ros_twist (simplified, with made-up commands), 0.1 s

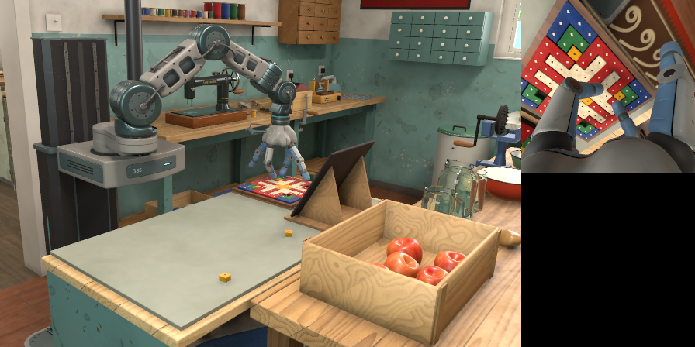R 373 388 59, 0 -1 -100, -2 100 -1, 28, tips 0 -24 158, 109 0 149, 0 24 158, -110 0 149. Base. Camera 1312 -853 507, -61 74 -28, 77 64 3

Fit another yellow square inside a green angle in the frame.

twist: {linear: {x: 0.103, y: -0.221, z: 0.025}, angular: {x: 0.00, y: -0.01, z: 0.08}}
gripper: {position: 0.028}
thumb: {thumb_x: 0.000, thumb_y: 0.000, thumb_z: 0.000}
index: {index_x: 0.029, index_y: 0.000, index_z: -0.016}
middle: {middle_x: 0.000, middle_y: 0.000, middle_z: 0.000}
ring: {ring_x: -0.006, ring_y: 0.000, ring_z: -0.020}
cmd_vel: {linear: {x: 0.000, y: 0.000}, angular: {z: 0.00}}
